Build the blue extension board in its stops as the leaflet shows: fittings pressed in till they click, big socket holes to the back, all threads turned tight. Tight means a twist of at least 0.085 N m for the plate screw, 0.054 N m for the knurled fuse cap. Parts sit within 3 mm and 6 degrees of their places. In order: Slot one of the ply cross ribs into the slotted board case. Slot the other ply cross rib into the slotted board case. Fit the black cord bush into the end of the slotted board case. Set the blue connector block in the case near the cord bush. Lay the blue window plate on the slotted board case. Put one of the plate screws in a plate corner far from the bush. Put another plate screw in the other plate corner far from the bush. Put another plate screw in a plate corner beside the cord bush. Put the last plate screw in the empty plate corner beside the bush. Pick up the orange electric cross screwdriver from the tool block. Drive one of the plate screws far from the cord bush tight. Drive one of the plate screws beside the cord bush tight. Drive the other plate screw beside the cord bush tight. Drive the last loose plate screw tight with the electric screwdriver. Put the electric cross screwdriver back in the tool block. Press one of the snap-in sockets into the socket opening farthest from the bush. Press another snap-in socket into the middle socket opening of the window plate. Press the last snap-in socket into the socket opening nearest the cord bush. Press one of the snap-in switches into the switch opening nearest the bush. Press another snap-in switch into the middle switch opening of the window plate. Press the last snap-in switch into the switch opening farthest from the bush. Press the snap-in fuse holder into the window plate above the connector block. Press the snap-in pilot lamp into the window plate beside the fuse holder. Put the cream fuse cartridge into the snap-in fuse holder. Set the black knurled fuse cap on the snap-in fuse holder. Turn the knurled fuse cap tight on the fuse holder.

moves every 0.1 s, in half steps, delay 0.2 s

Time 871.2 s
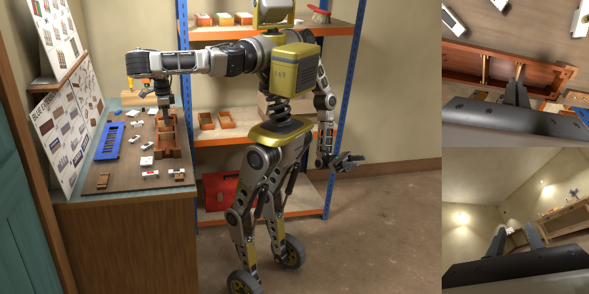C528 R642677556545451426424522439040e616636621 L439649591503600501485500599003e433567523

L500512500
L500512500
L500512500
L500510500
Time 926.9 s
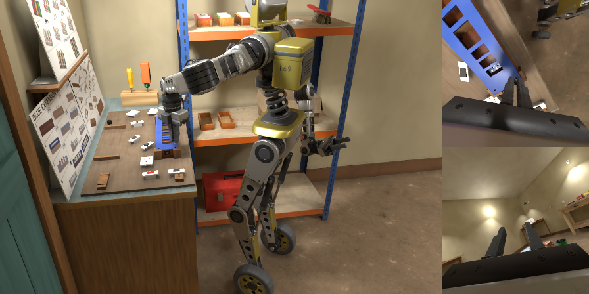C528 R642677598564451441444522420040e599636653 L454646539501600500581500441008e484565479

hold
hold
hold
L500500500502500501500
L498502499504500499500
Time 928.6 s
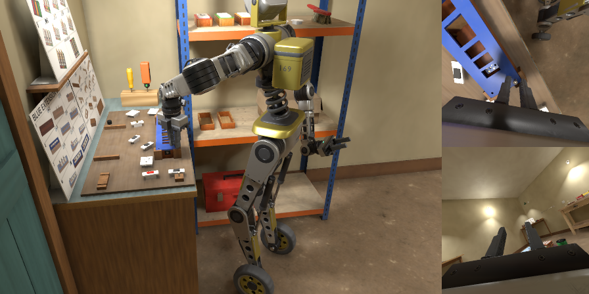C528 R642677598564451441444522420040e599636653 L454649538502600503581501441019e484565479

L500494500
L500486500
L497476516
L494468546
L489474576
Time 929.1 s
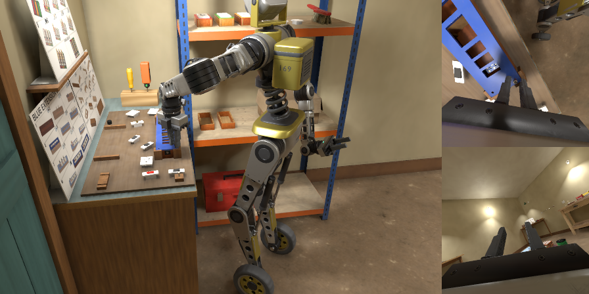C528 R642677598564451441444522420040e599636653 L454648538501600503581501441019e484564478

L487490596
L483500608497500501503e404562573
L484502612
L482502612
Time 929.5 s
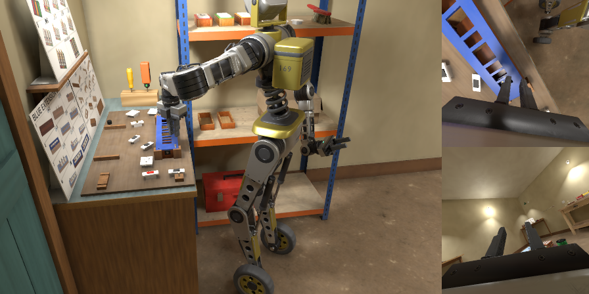C528 R642677598564451441444522420040e599636653 L452643553501600503581501441019e473572484

L486504611
L486502611
L484502610
L484502610499500502500
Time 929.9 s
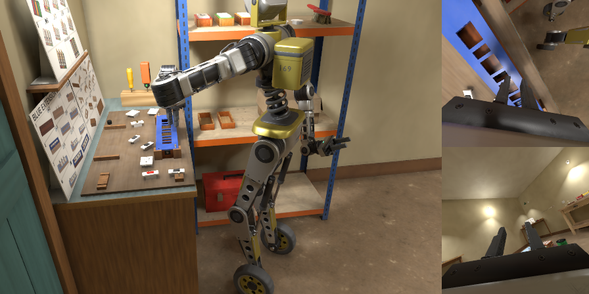C528 R642677598564451441444522420040e599636653 L448644577501600502581500441022e455584504

L484502610
L486502613
L486502611500500500500
L484502610
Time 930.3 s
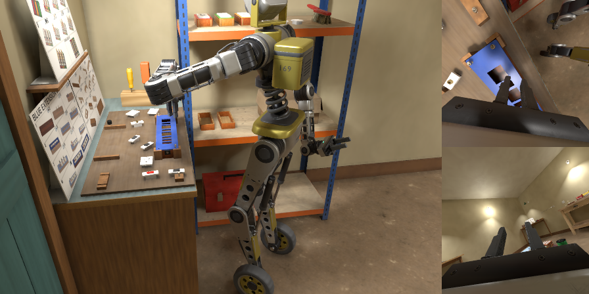C528 R642677598564451441444522420040e599636653 L444644601501600501581500441022e446590528

L484502610499500502500
L486510598
L489524576
L492530546
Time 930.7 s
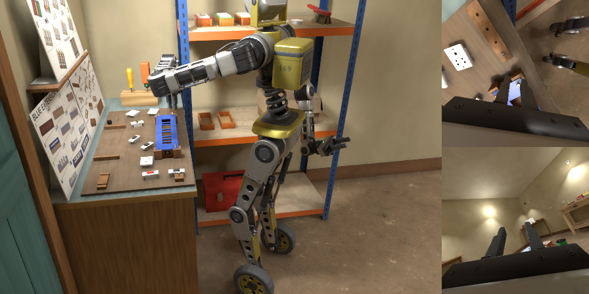C528 R642677598564451441444522420040e599636653 L441645625501600500581499442022e444591553

L497522518
hold
hold
hold
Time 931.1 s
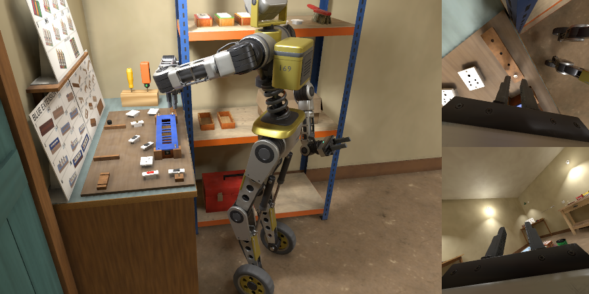C528 R642677598564451441444522420040e599636653 L439649636500600500581500442022e447593565

hold
L500516500
L500532500
L502532501
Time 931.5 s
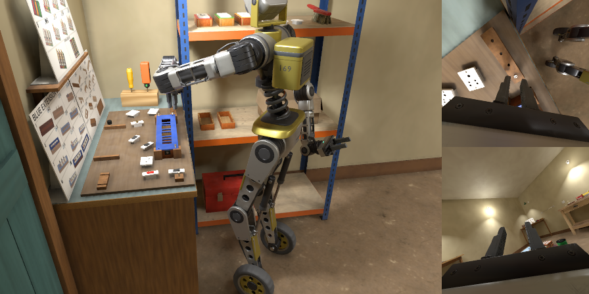C528 R642677598564451441444522420040e599636653 L439650636500600500581500442022e447593564

L500524500
L500514500
L500506500
L500502500
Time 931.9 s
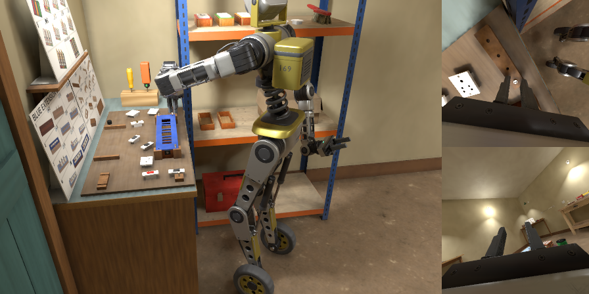C528 R642677598564451441444522420040e599636653 L439656636500600500581500442022e448595565

L500502500500500500478
hold
hold
hold
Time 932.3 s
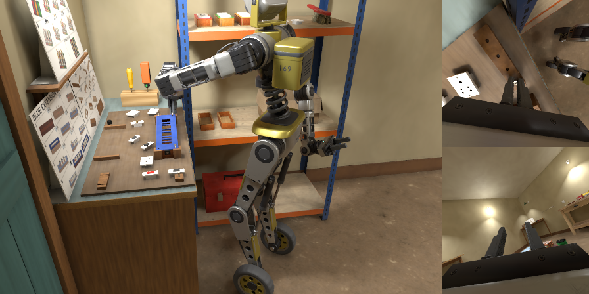C528 R642677598564451441444522420040e599636653 L439656636500600500581500442008e448596565

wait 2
L500488500
L500472500
L498452499
L500442494
L500446466e482470465
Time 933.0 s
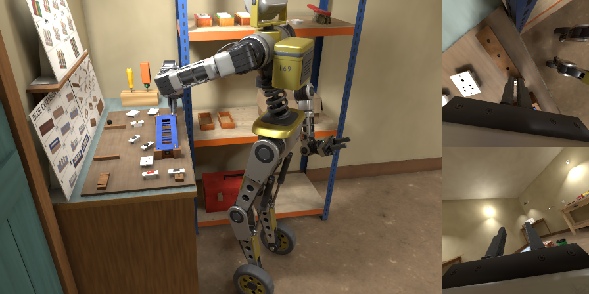C528 R642677598564451441444522420040e599636653 L440654636500600500581500441008e447595564

L499460435
L496480411
L498494401
L501502398
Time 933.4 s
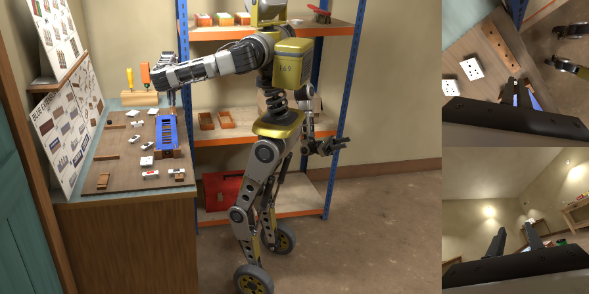C528 R642677598564451441444522420040e599636653 L439643629500600500581501442008e444589557

L499502397
L499500397
L499500397
L499502397
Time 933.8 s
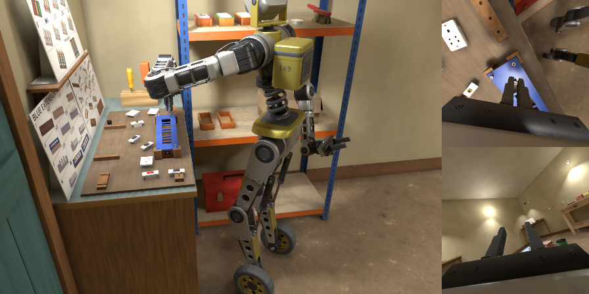C528 R642677598564451441444522420040e599636653 L439642607500600501581501442008e444589535

L499502397
L498500399
L498500399
L497500396
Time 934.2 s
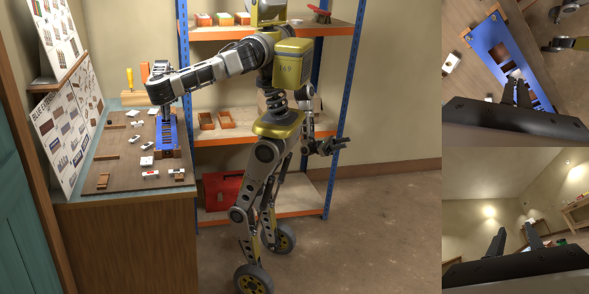C528 R642677598564451441444522420040e599636653 L439642585500600500581500441008e450586513

L497502396
L499500397
L498500399
L498502399
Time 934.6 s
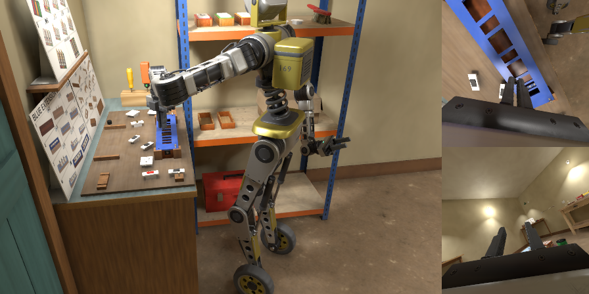C528 R642677598564451441444522420040e599636653 L439642562500600500581500441008e462579494

L498506405
L500518433
L499528464
L498522487
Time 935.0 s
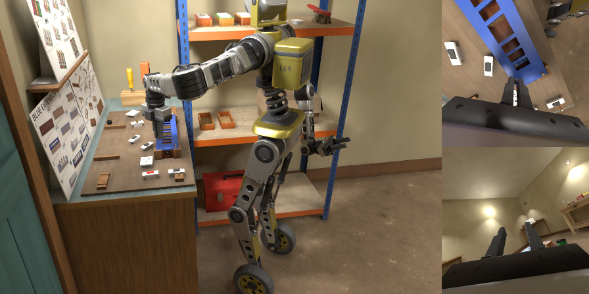C528 R642677598564451441444522420040e599636653 L438643541500600500581500441008e477570482

hold
hold
hold
L500500500499502502500
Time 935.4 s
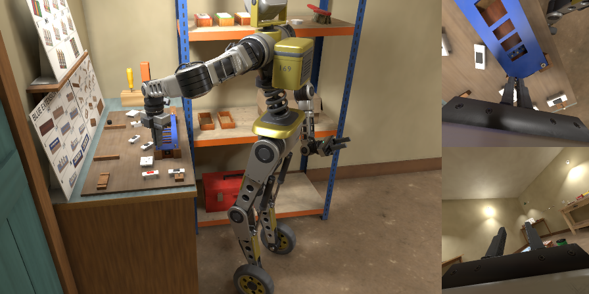C528 R642677598564451441444522420040e599636653 L438647536500600500581500441008e479568481

L502502501496502505500
L502506501494500505500
L502510501
L500512500
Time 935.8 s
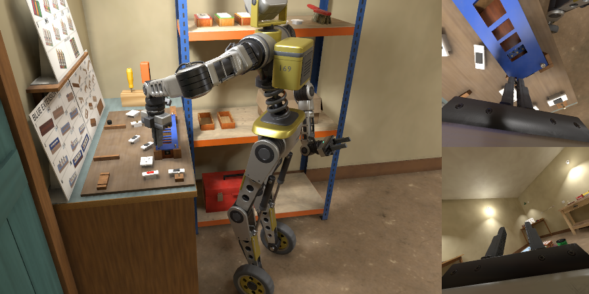C528 R642677598564451441444522420040e599636653 L439647536498600498581501441008e479568481

L500510500
hold
hold
hold
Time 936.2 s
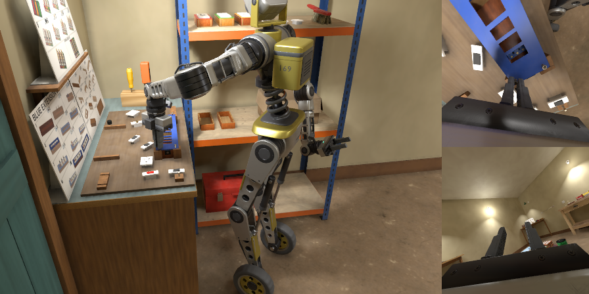C528 R642677598564451441444522420040e599636653 L439649536498600497581500441008e478569481

hold
hold
hold
hold
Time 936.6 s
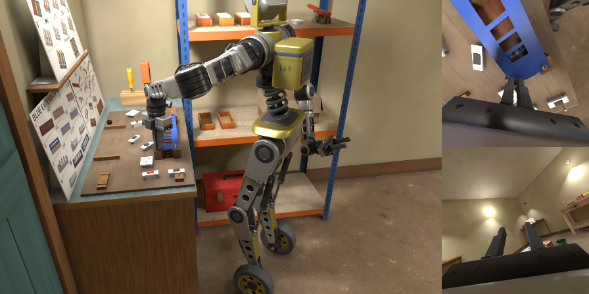C528 R642677598564451441444522420040e599636653 L439649536498600497581500441008e478569481

hold
hold
hold
L500502500500500500511
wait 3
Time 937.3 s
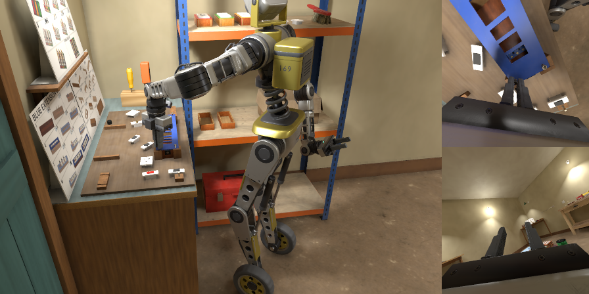C528 R642677598564451441444522420040e599636653 L439649536498600497581500441009e478569481

L500498500
L500488500
L497474503
L490460518502494501500
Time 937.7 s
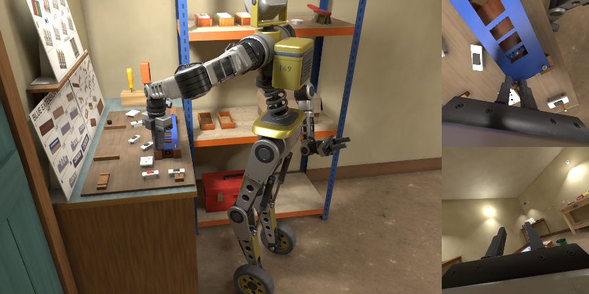C528 R642677598564451441444522420040e599636653 L439649536498600497581500441019e478569481

L479450540504488499500
L467452565507482498500
L457458585511476499540
L452460592511474499540e433524552
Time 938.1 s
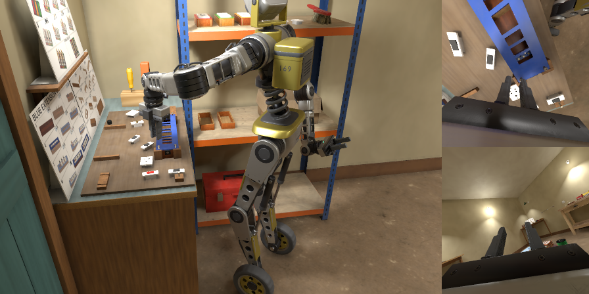C528 R642677598564451441444522420040e599636653 L435640542498600500584502446019e477570482

L452460594511474497530e436520557
L452460594511474499500
L454462594513474500500
L452460594513474500500
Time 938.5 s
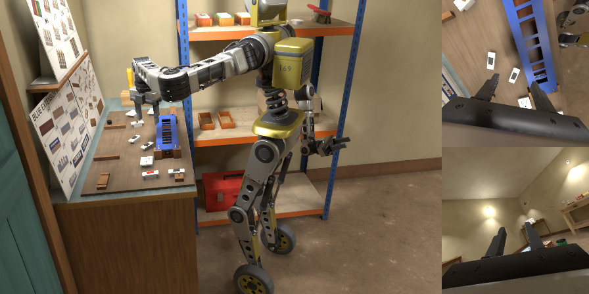C528 R642677598564451441444522420040e599636653 L425631562499600507593504464066e463575493

L450462591511474497500
L450460591511474499500
L452460594513474500500
L452460594513474500500
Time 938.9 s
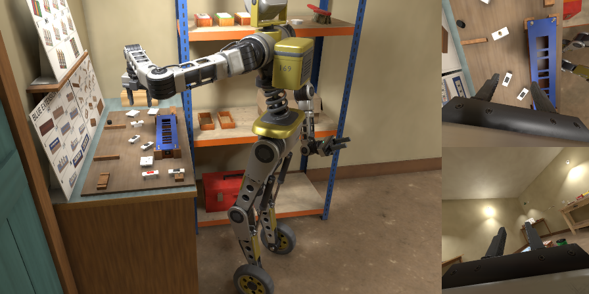C528 R642677598564451441444522420040e599636653 L414622582498599515598505483066e451578509

L450460591513474500500
L450460591513474500500
L450460593513474500500
L450460593511474499500
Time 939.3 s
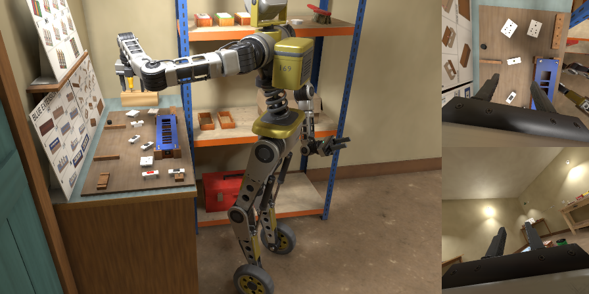C528 R642677598564451441444522420040e599636653 L404614602495597523600505503066e444577527

L450460591511474499500
L450460591513472500500
L452462588512474502500
L459468571508480500500
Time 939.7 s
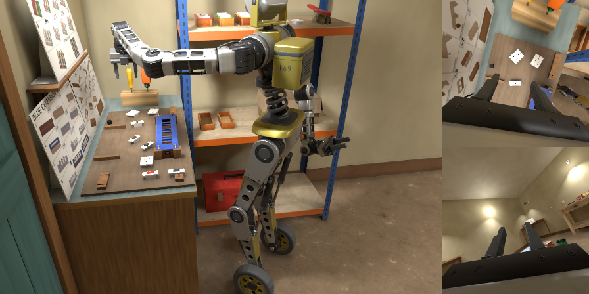C528 R642677598564451441444522420040e599636653 L393605622491595530597502523066e441573548

L472478550506486500500
L484488524504492501500
hold
hold
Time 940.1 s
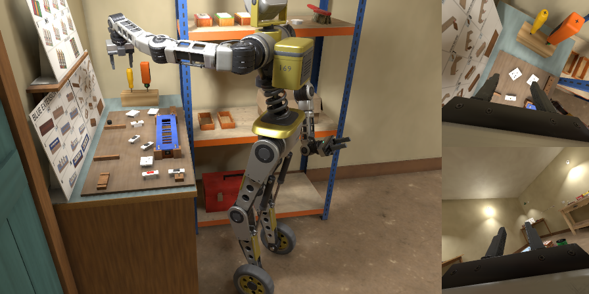C528 R642677598564451441444522420040e599636653 L386599636487593534593499536066e444565568

hold
L500502500
hold
B501500496
B504500483
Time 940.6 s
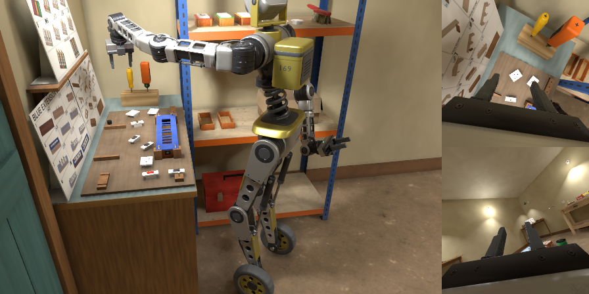C528 R642677598564451441444522420040e599636653 L385599636487593534593500537066e444564569

B508500465
R500500500 L501502504 B511500450
L500500506 B514499440
R501500498 B515499435
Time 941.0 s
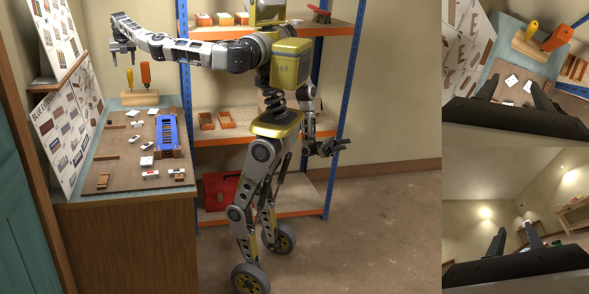C528 R640677593560451437439522424040e600636651 L387599649489593535595500530066e442564575

L501500503 B514499437
B512499446
B509500460
L499498497 B505500477
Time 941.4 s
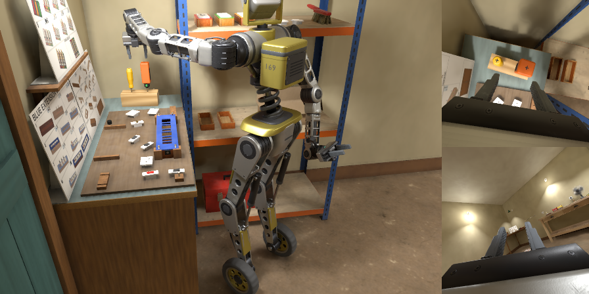C528 R634677580547451427426522437040e606636644 L396599683496593536599500512066e436564600

R499500502
L497498495
hold
hold
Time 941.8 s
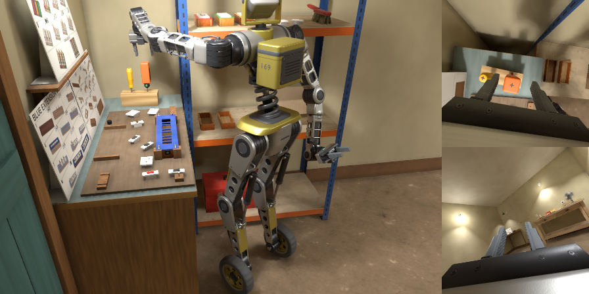C528 R632677576543451424422522441040e608636641 L400599692498593537600500506066e435564611

hold
hold
L499524497
L497548495
L497560495
